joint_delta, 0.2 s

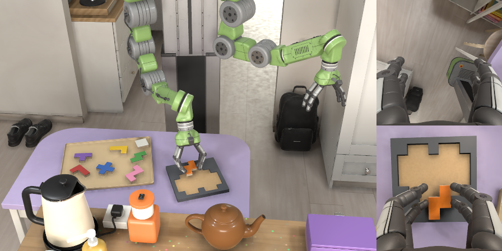R joints -26 -11 46 74 143 105 -113, 529 7 41, 37 11 -92, 28 -96 0, 41, tips 18 -28 146, 18 29 147, -18 30 147, -18 -29 146. L joints 53 -14 95 40 111 163 160, 348 527 204, 8 -1 -100, 25 -97 2, 126, tips 18 74 147, 18 -74 147, -18 -74 147, -18 74 147. Torso joints 681. Base. Camera 1948 56 1219, -82 -3 -57, -2 100 -3

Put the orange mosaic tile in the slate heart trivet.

R501499498500501497501499t500500500i500500500m500489498r500510497 B500500500
